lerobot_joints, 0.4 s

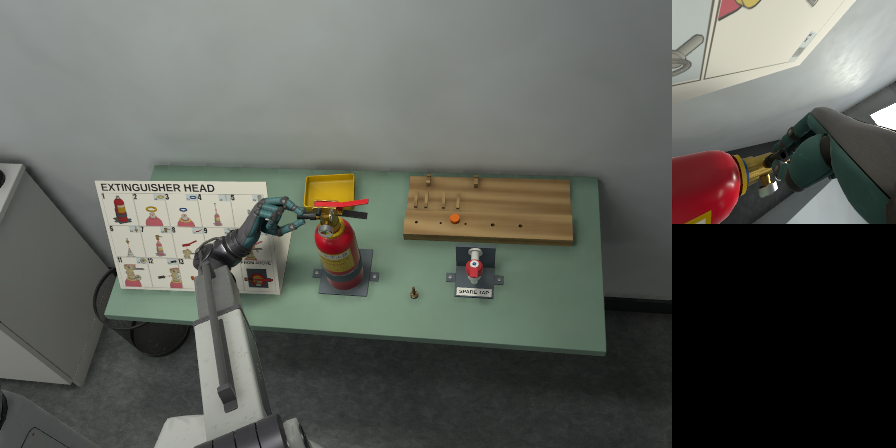R joints -37 62 158 -113 -103 66, 613 160 265, 16 -99 0, 66 11 75, 8, tips 15 36 121, 24 59 122, 6 58 122, -8 29 65, -17 31 57. Torso joints 708. Base. Camera -136 -367 1557, 48 28 -83, 29 -94 -15
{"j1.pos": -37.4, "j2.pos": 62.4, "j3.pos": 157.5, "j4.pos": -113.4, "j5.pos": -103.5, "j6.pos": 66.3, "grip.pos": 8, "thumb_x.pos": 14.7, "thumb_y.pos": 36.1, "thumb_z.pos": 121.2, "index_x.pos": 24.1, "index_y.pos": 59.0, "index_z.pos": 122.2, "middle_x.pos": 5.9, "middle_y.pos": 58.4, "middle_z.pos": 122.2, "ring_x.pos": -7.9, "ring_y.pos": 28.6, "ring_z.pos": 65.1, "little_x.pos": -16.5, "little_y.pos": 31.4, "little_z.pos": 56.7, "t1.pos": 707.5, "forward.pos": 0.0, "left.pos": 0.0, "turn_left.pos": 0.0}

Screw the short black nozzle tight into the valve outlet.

{"j1.pos": -37.6, "j2.pos": 62.5, "j3.pos": 158.5, "j4.pos": -113.2, "j5.pos": -103.6, "j6.pos": 65.8, "grip.pos": 11, "thumb_x.pos": 14.7, "thumb_y.pos": 34.9, "thumb_z.pos": 121.3, "index_x.pos": 24.1, "index_y.pos": 60.1, "index_z.pos": 122.2, "middle_x.pos": 5.9, "middle_y.pos": 59.5, "middle_z.pos": 122.2, "ring_x.pos": -7.8, "ring_y.pos": 28.6, "ring_z.pos": 64.9, "little_x.pos": -16.1, "little_y.pos": 30.9, "little_z.pos": 56.7, "t1.pos": 707.5, "forward.pos": -0.1, "left.pos": 0.1, "turn_left.pos": 0.0}
